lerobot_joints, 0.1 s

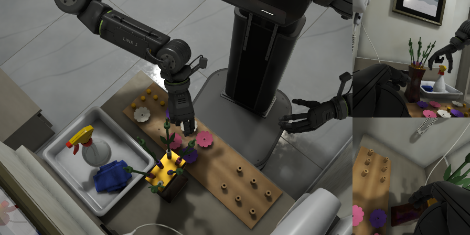R joints 61 40 -96 130 26 -67 53, 372 -35 954, 5 -9 -99, 71 71 -3, 65, tips 13 1 104, 20 78 105, 5 78 105, -8 33 56, -18 33 50. L joints -55 13 22 115 122 -62 -61, 196 200 925, 15 -87 -47, -91 6 -40, 81, tips 13 11 103, 17 -89 104, 3 -90 106, -11 -90 102, -24 -88 86. Torso joints 835. Base. Camera 687 201 1912, -29 -25 -92, -52 85 -6
{"right_j1.pos": 61.0, "right_j2.pos": 40.4, "right_j3.pos": -95.9, "right_j4.pos": 130.1, "right_j5.pos": 25.9, "right_j6.pos": -66.7, "right_j7.pos": 52.7, "right_grip.pos": 81, "right_thumb_x.pos": 12.7, "right_thumb_y.pos": 0.6, "right_thumb_z.pos": 104.1, "right_index_x.pos": 19.8, "right_index_y.pos": 78.1, "right_index_z.pos": 105.3, "right_middle_x.pos": 5.5, "right_middle_y.pos": 78.2, "right_middle_z.pos": 105.3, "right_ring_x.pos": -8.1, "right_ring_y.pos": 33.5, "right_ring_z.pos": 55.8, "right_little_x.pos": -18.3, "right_little_y.pos": 32.6, "right_little_z.pos": 50.5, "left_j1.pos": -55.1, "left_j2.pos": 12.6, "left_j3.pos": 21.6, "left_j4.pos": 115.3, "left_j5.pos": 121.6, "left_j6.pos": -61.5, "left_j7.pos": -60.7, "left_grip.pos": 100, "left_thumb_x.pos": 12.5, "left_thumb_y.pos": 10.6, "left_thumb_z.pos": 102.9, "left_index_x.pos": 17.4, "left_index_y.pos": -89.0, "left_index_z.pos": 104.3, "left_middle_x.pos": 2.9, "left_middle_y.pos": -90.0, "left_middle_z.pos": 105.5, "left_ring_x.pos": -10.8, "left_ring_y.pos": -89.7, "left_ring_z.pos": 102.5, "left_little_x.pos": -23.5, "left_little_y.pos": -88.0, "left_little_z.pos": 85.7, "t1.pos": 834.8, "forward.pos": 0.0, "left.pos": 0.0, "turn_left.pos": 0.0}

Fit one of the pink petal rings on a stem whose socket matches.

{"right_j1.pos": 51.0, "right_j2.pos": 41.7, "right_j3.pos": -95.4, "right_j4.pos": 122.2, "right_j5.pos": 14.5, "right_j6.pos": -62.3, "right_j7.pos": 62.1, "right_grip.pos": 81, "right_thumb_x.pos": 12.7, "right_thumb_y.pos": 0.5, "right_thumb_z.pos": 104.1, "right_index_x.pos": 19.9, "right_index_y.pos": 78.3, "right_index_z.pos": 105.2, "right_middle_x.pos": 5.1, "right_middle_y.pos": 78.7, "right_middle_z.pos": 105.1, "right_ring_x.pos": -8.1, "right_ring_y.pos": 33.5, "right_ring_z.pos": 55.9, "right_little_x.pos": -18.2, "right_little_y.pos": 32.6, "right_little_z.pos": 50.6, "left_j1.pos": -55.0, "left_j2.pos": 12.6, "left_j3.pos": 21.5, "left_j4.pos": 115.3, "left_j5.pos": 121.7, "left_j6.pos": -61.6, "left_j7.pos": -60.7, "left_grip.pos": 100, "left_thumb_x.pos": 12.6, "left_thumb_y.pos": 11.3, "left_thumb_z.pos": 102.8, "left_index_x.pos": 17.3, "left_index_y.pos": -89.2, "left_index_z.pos": 104.2, "left_middle_x.pos": 2.9, "left_middle_y.pos": -90.2, "left_middle_z.pos": 105.5, "left_ring_x.pos": -10.7, "left_ring_y.pos": -89.7, "left_ring_z.pos": 102.5, "left_little_x.pos": -23.6, "left_little_y.pos": -87.9, "left_little_z.pos": 85.9, "t1.pos": 834.8, "forward.pos": -0.2, "left.pos": -0.2, "turn_left.pos": 0.0}
